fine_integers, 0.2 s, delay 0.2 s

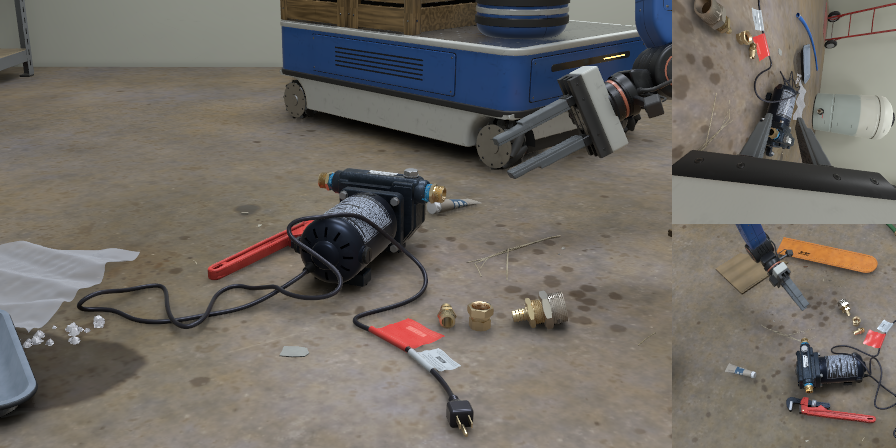R 736 -680 184, -43 -80 -41, -33 -29 90, 44. Camera 1507 -1666 511, -72 61 -33, 65 76 -1
73608,-67972,18380,18986,-6379,-2144,4400

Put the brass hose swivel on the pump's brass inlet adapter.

77096,-71874,15936,18640,-9035,302,4400
